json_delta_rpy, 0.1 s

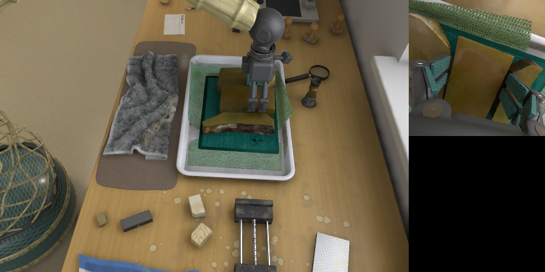R 924 -427 51, 0 -1 -100, -46 -89 1, 99. Camera 483 -1052 799, 26 57 -78, 91 -40 0

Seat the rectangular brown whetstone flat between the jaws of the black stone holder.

{"arm": {"position": {"x": 0.1, "y": -0.5, "z": -0.9}}}
